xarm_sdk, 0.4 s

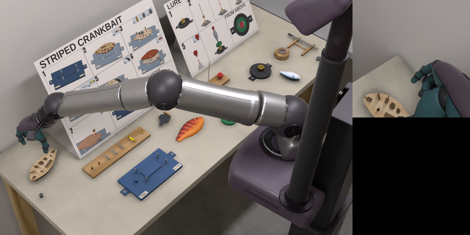R 726 362 111, 0 -1 -100, 98 21 0, 46, tips 15 5 124, 15 88 126, 6 44 74, -10 40 66, -22 39 60. Base. Camera -303 1023 1408, 41 -57 -71, -80 -59 1
arm.set_servo_cartesian([725.7, 362.5, 111.1, -179.7, 0.2, 102.4])
arm.set_gripper_position(404)
arm.move_thumb(15.5, 5.4, 124.3)
arm.move_index(14.8, 88.3, 125.6)
arm.move_middle(6.2, 43.7, 74.2)
arm.move_ring(-10.1, 40.5, 66.2)
arm.move_little(-21.6, 39.0, 59.8)
base.move(0.0, 0.0, 0.0)

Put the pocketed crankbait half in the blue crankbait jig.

arm.set_servo_cartesian([726.5, 362.2, 104.2, -180.0, 0.2, 102.6])
arm.set_gripper_position(406)
arm.move_thumb(15.2, 4.6, 125.0)
arm.move_index(15.6, 88.4, 125.5)
arm.move_middle(6.2, 43.7, 74.3)
arm.move_ring(-10.2, 40.5, 66.3)
arm.move_little(-21.4, 39.0, 59.8)
